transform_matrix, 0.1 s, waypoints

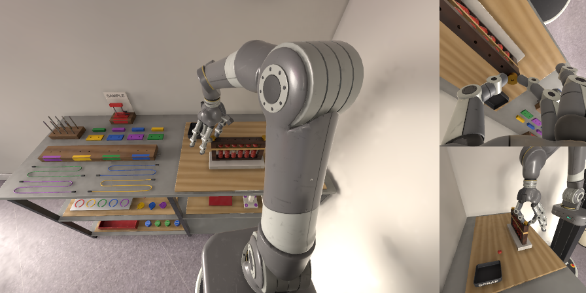R 560 90 216, -1 1 -100, -59 81 1, 18, tips 0 -22 175, 30 94 176, 0 19 178, -30 101 174. Base. Camera 16 145 774, 65 -10 -76, -15 -99 0
matrix: -0.809 -0.587 -0.008 0.560 -0.588 0.809 0.005 0.090 0.004 0.009 -1.000 0.216; gripper: 0.018; thumb: 0.000 -0.022 0.175; index: 0.030 0.094 0.176; middle: 0.000 0.019 0.178; ring: -0.030 0.101 0.174
base: 0.000 0.000 0.000

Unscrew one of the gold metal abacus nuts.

matrix: -0.493 -0.870 -0.010 0.561 -0.870 0.493 0.001 0.088 0.004 0.009 -1.000 0.214; gripper: 0.004; thumb: 0.000 -0.023 0.175; index: 0.030 0.095 0.176; middle: 0.000 0.020 0.178; ring: -0.030 0.100 0.174
